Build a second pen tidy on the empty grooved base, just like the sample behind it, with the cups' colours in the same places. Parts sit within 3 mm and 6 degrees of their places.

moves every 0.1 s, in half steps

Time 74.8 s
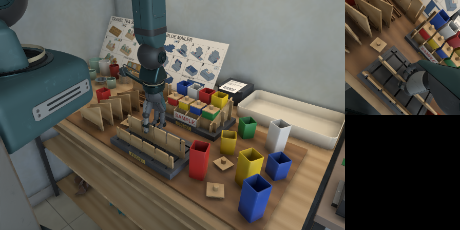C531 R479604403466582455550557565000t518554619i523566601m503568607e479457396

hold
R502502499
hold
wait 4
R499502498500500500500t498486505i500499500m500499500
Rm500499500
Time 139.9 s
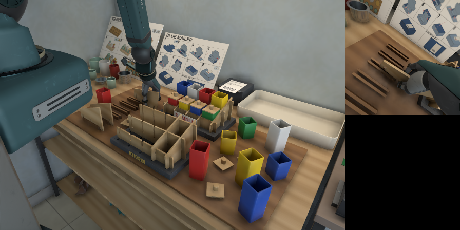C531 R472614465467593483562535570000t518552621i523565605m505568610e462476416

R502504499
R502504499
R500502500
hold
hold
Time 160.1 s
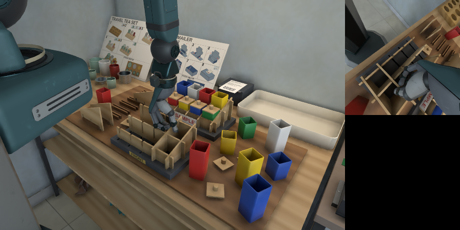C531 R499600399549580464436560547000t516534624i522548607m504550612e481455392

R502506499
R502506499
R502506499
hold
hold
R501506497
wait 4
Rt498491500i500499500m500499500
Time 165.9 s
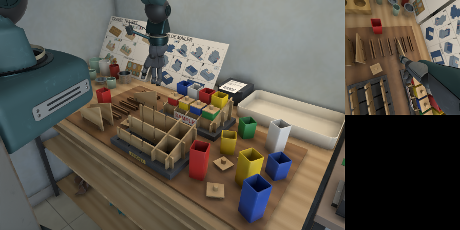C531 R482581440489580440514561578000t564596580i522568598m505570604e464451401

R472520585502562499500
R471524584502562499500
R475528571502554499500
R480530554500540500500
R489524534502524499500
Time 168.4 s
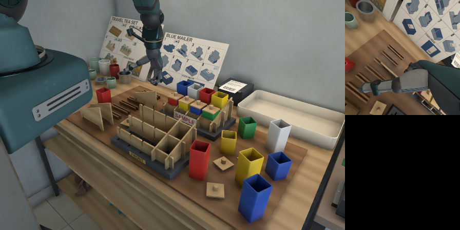C531 R474589462460580455553560560063t578491606i522568598m505570604e461464411

Rt481496510
Rt480498509
Rt482498507
Rt483499505
Rt483500504
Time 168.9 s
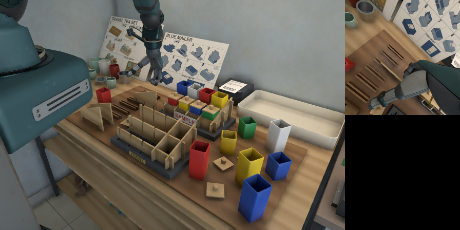C531 R474589462460580455553560560068t549486619i522568598m505570604e461464411

Rt482500503
Rt480500503
Rt480501502
Rt484502501
hold
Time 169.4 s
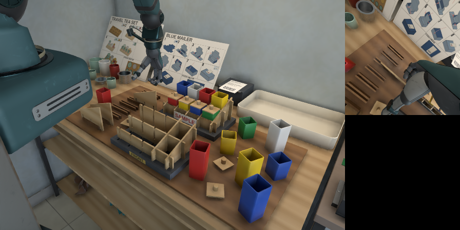C531 R474589462460580455553560560067t519487623i522568598m505570604e461464411

hold
Rt499500500
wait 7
Rt500510501
Rt499518502
Rt499532502
Rt499534500
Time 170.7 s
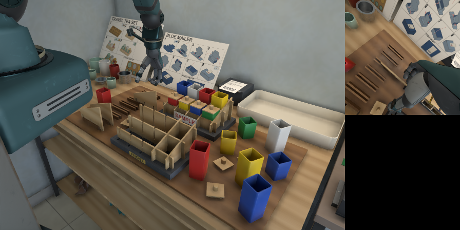C531 R474589462460580455553560560047t514507625i522568598m505570604e461464411

Rt500529499
Rt502526497
hold
Rt502510498
hold
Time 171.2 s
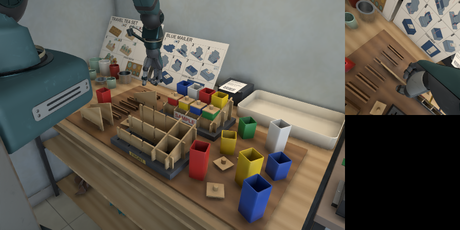C531 R474589462460580455553560560010t516544623i522568598m505570604e461464411

hold
hold
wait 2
R501514502
R501530504
R499538503
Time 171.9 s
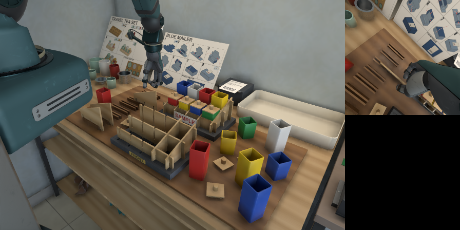C531 R474593463460580455553560560009t516545623i522568598m505570604e462467412

R499538503
R500536500
R500534500
R499528498
R499520498
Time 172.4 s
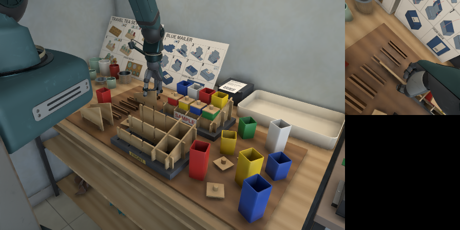C531 R474602463460580455553560560009t516545623i522568598m505570604e463473415

R498512497
hold
R500500500
hold
Rt503513493i500492503m500491503
hold
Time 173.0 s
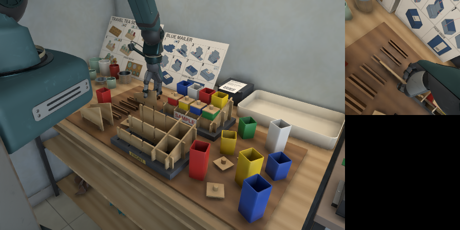C531 R474603463460580455553560560000t518551620i522564600m505566606e463474415

Rt502510495i500492503m500491503
Rt502512493i500492502m499491502
Rt503518489i499492502m499491502
Rt505526483i499492501m499491502
Rt505528482i499491501m500490502
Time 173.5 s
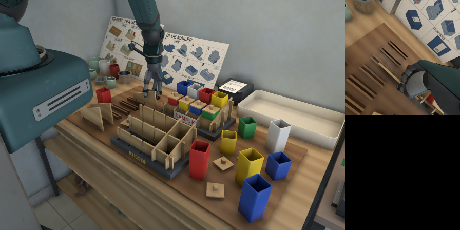C531 R474603463461580455553559561000t517547621i522557604m503562609e463474415

Rt505529481m501491501
Ri499491501
hold
hold
R496488493
R496474493
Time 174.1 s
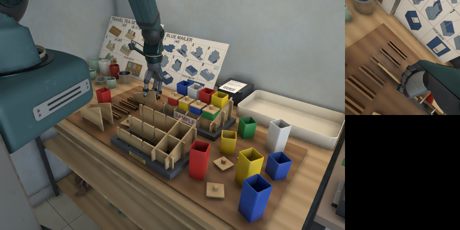C531 R474602464461581456553559561000t518545622i522557607m504562611e463474415

R496462491
R497458492
R499472496
hold
Rt503531480i499491498m500493499
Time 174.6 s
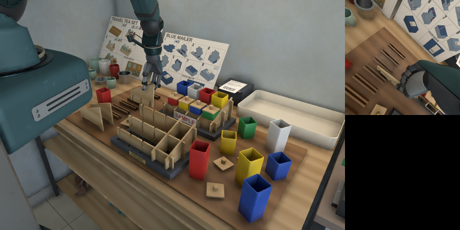C531 R474595463460580455553560560000t519545622i522557608m504559612e462468413

Rt502531480i499491499
R497498499m501492500
R487494502506498498500t502532479i500491499
R473490503511498495500t501533479m501492499
R465488501514498496500
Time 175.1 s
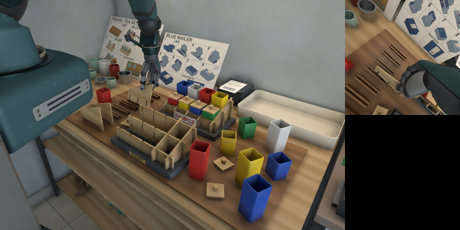C531 R471594463462582458553557563000t518544622i521558611m504558615e460466412

R463490502514498496500
R464496504517498496500
R464504504517498496500
R465508501515498497500
R465510501513498498500
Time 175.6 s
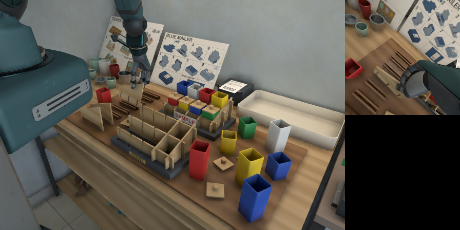C531 R462594464466589469554546571000t518545622i521558612m504558616e454461411

R478512503511498498500
R488514500
R496510501
hold
hold
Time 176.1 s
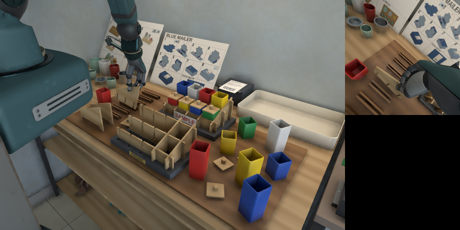C531 R459597465467590473553542574000t518545622i521558612m504558616e453461412

hold
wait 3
R502498496518500495500
R505498490534498490500
R505496485540498488500
R504498488536498489500
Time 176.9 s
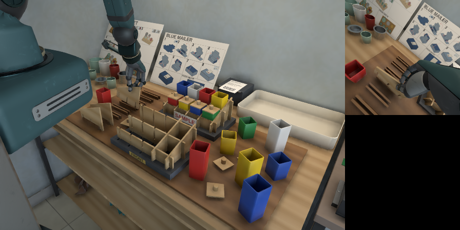C531 R460596464472596490555524580000t517545622i521559613m504558616e453459411

R503504493522498493500
R501508497
R500510500
R500510500
R500510500
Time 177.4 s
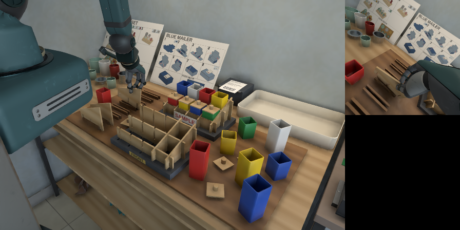C531 R460598463476597499554514583000t517545622i521559613m504558616e453460411

R500508500
R500510500
R500510500
hold
hold
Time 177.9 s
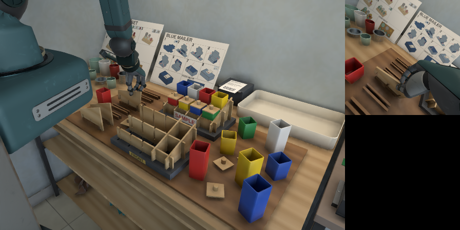C531 R460600463475597499554515583000t517545622i521559613m504558616e454462412

hold
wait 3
R498502501
R497504502
R495504503
R495506503501500502500
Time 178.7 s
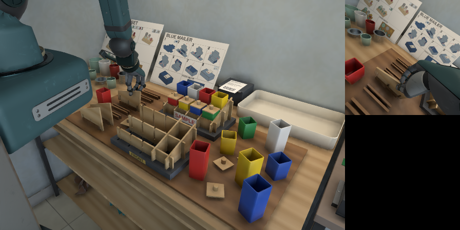C531 R460601464475597499554514583000t517545622i521559613m504558616e453462413

R493506504
R495506503
R497504502
hold
hold
Rt501513493i500499500m500499500
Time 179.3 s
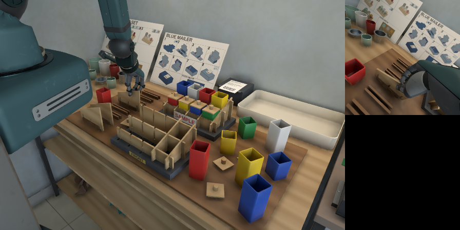C531 R459602465475597500554514583000t517545622i521559613m504558616e453463413

Rt498484501
Rt498487500m500499500
Rt498485500i500499500
Rt499494501
Rt500500502
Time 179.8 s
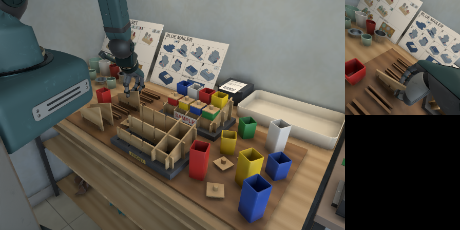C531 R459602465475597500554514583013t515530622i521558613m504558616e453463413

Rt500503502
hold
hold
R501496502
R502490503
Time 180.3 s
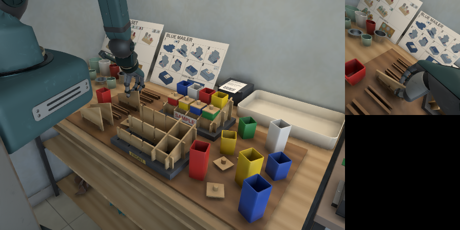C531 R459601465475597500554514583010t515533624i521558613m504558616e453463413

R502478503
R502468499498500501500
R499464498486500504500
R499466498472502509500
R497472499456504512500
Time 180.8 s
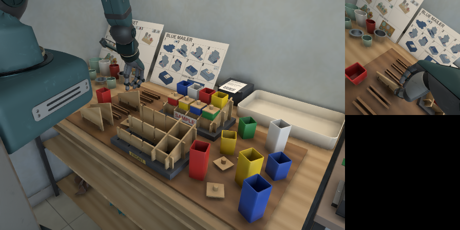C531 R459594464472596491554524580010t515533624i521558613m504558616e452457410

R496476498445504515500
R495482496445504515500
R496484498451502513500
R499490498469502508500
hold
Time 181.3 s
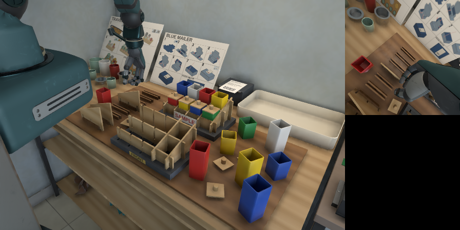C531 R457589462461580454552560561010t515533624i521558613m504558616e452461412

hold
hold
Rt515506500i501511497m500513499
Rt538521491i502522492m501526495
Rt548538476i502520495m501524497
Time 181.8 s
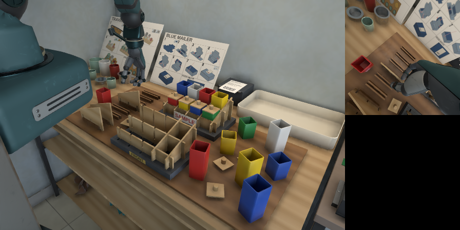C531 R458589462461580454552560561015t544545621i522574608m504576613e452461412

Rt534550462i501510496m501512497
Rt512543464i500503498m501504498
Rt498525478i500501498
Rt495511491
Rt497504497
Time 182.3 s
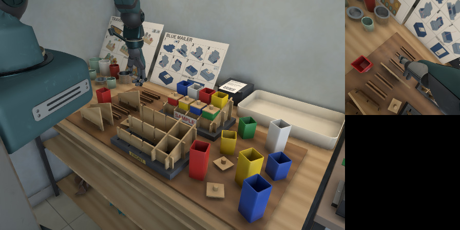C531 R458589462461580454552560561000t566594581i523580605m505584611e452461412

hold
Ri500490494m500490494
Rt499500500i500493495m500493495
Rt498501500i500494496m500493496
Rt496502500i500494496m500493496
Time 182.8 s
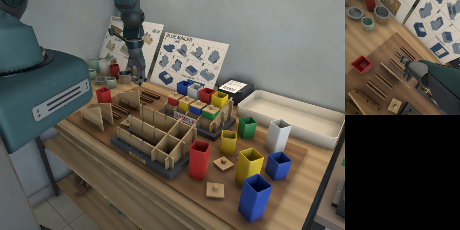C531 R458589462461580454552560561000t563596579i523572599m505575605e452461412

Rt495502499i500493496m500492495
Rt502499500i500497500m500497499
hold
hold
hold
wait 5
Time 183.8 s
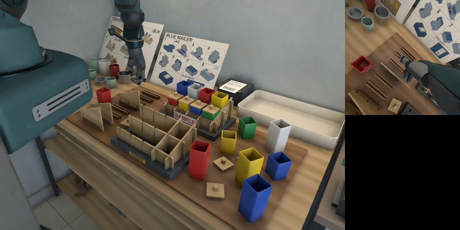C531 R458589462461580454552560561000t564596580i523568598m505570604e452461412

Rt504490505
Rt502492504
Rt512484506
Rt526469507
Rt525468506
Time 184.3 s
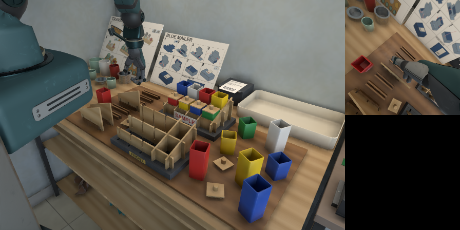C531 R457589462461580454552560561000t579577587i523568598m505570604e452461412

Rt518466505
Rt507470506
Rt504472505
Rt500473505
Rt497473505
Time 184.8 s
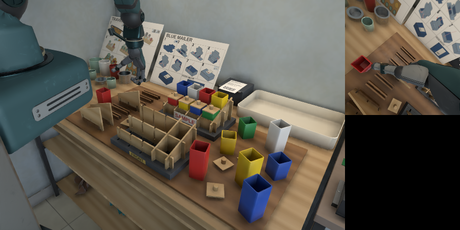C531 R458589462461580454552560561030t596524597i523568598m505570604e452461412

Rt493474505
Rt490472504
Rt489478504
Rt488486505
Rt486493507
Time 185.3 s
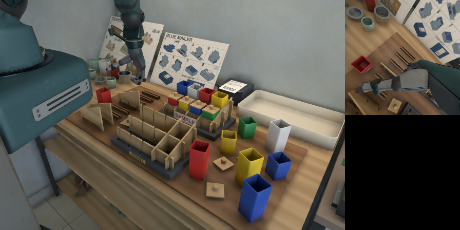C531 R458589462461580454552560561063t579491606i523568598m505570604e452461412

Rt484496508
Rt481497509
Rt479497509
Rt479498507
Rt481499505
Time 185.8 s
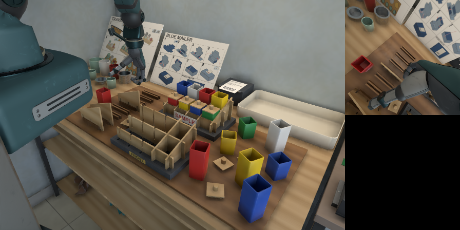C531 R458589462461580454552560561068t548486619i523568598m505570604e452461412

Rt480500504
Rt478501503
Rt480501502
Rt484501501
hold
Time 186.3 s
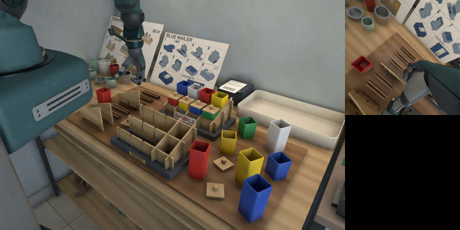C531 R458589462461580454552560561067t520487623i523568598m505570604e452461412

hold
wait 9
Rt499511502
Rt498519502
Rt498532503
Rt499535500
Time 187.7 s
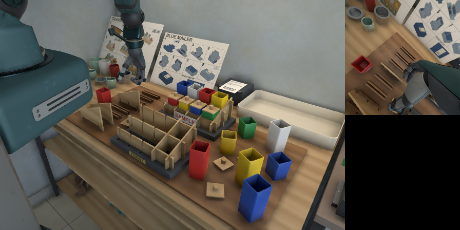C531 R458589462461580454552560561047t514507626i523568598m505570604e452461412

Rt501531498
Rt503526496
hold
hold
hold
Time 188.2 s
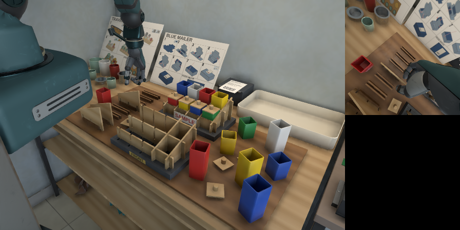C531 R458589462461580454552560561010t516544623i523568598m505570604e452461412

hold
hold
hold
R498516501
R499532503
R501540502
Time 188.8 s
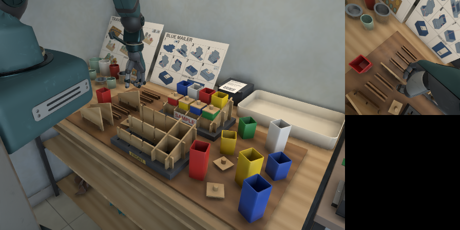C531 R457593463461580454552560561009t516545622i523568598m505570604e452464413

R501538502
R500536500
R500534500
R500528500
R499520498
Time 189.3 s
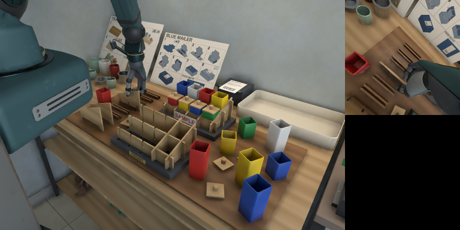C531 R457602463461580454552560561009t516545622i523568598m505570604e453470417

R498512497
hold
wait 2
Rt502510496
hold
hold
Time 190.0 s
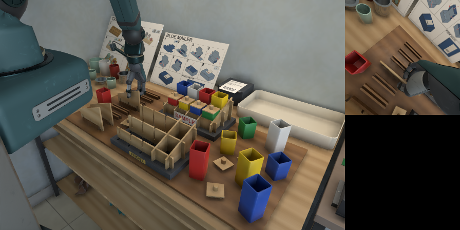C531 R457603462461580454552560561002t518552620i523568598m505570604e453471417

hold
Rt500501499
hold
hold
hold
hold
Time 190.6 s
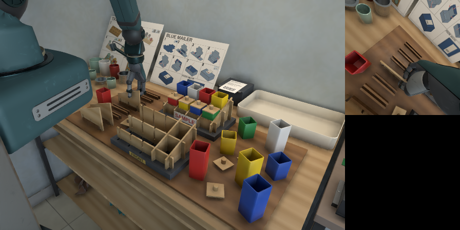C531 R457603462461580454552560561000t518555618i523568598m505570604e453471417

Rt502508495i500492503m499491503
hold
Rt503513491i499492503m499491503
Rt504518487i499492502m500491502
R502500499500500500500i499492502m500491502
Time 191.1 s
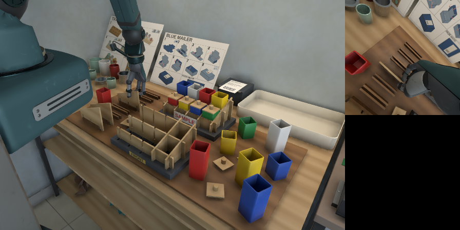C531 R457603463461580454552560561000t518550620i523560603m504564607e453471417

Rt503521486i499492502m501491502
Ri499491501m501491502
Ri499491501m501490502
hold
hold
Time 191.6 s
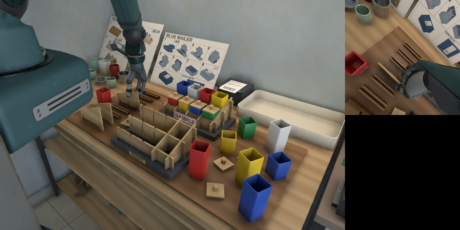C531 R458603463461580455552559562000t518544621i522556605m505560610e454471417

R494500494
hold
Rt500508496i500499500m500499500
Rt497492500
Rt496490499
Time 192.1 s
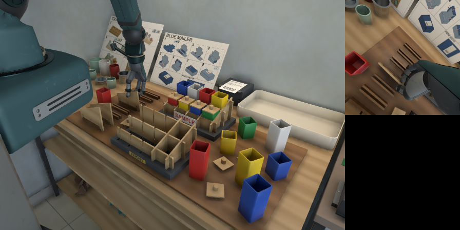C531 R458603463461580455552559562001t518542621i522556605m504560610e453471417

Rt495489498i500499500
Rt499497500m500499500
Rt502504501
Rt503506501
Rt502505500
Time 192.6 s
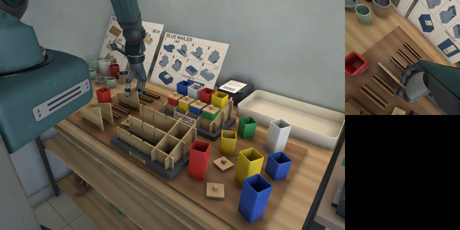C531 R458603463461580454552560561005t516539621i522556605m504561610e453471417

Rt501503500
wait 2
R500500500
R505496504
R507490507
R505480508
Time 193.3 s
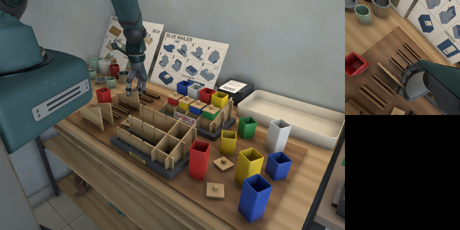C531 R458602464461580454552560561002t517540621i522555605m504560610e454471417

R502464503t500498501
R499450498t499496502
R495448492t499496502
R491456487t499496502
R492474491
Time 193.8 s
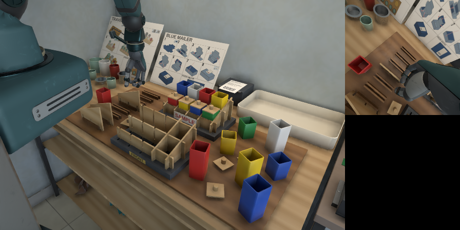C531 R458591463461580455552560561007t516536624i522555605m504560610e453462413

hold
R499498498
hold
R500500500
Rt514506499i501512501m500514501
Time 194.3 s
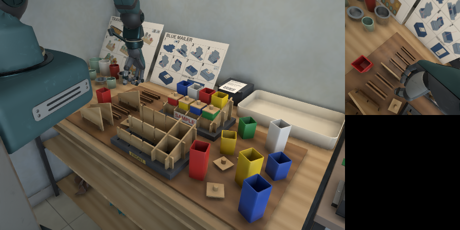C531 R457589462461580454552560561008t516534624i522555605m504560610e452461412

Rt538521491i501522500m500525501
Rt547537476
Rt534548462
Rt512541464i500506500
Rt502524477
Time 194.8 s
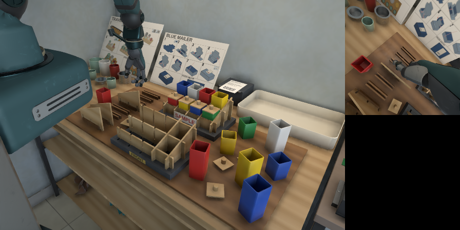C531 R457590462461580454552560561000t569584589i523578605m504584611e452461412

Rt498510491
Rt496505498
Rt496502501
Rt498502500i499491494m500489494
Rt499501499i499493495m500493495
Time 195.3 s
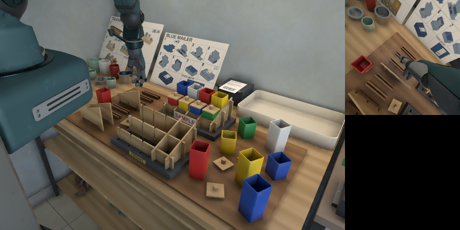C531 R457590462461580454552560561000t565595581i523577604m504581609e452461412

Ri500493496m500493496
Ri500494496m500493496
Rt498501500i500493496m500492495
Rt496502499i500494496m500493496
Rt501499500i500500501m500500501
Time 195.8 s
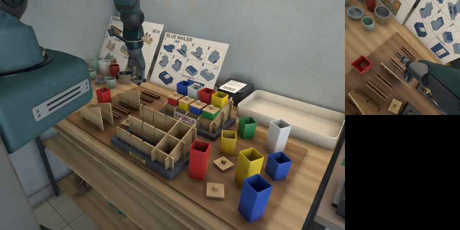C531 R457590462461580454552560561000t562597580i523566596m504569601e452461412

hold
hold
hold
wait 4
Rt504490506
Rt502491504
